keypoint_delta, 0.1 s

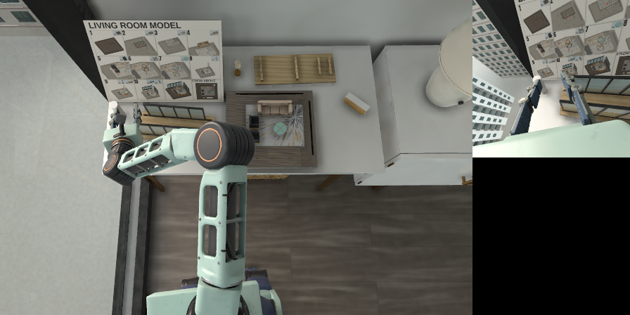R -350 1022 431, -19 57 80, 97 -1 24, 50. Base. Camera 1172, 0 96 27, 100 0 0

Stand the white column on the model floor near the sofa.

R471507507496499499496501501 B500500500
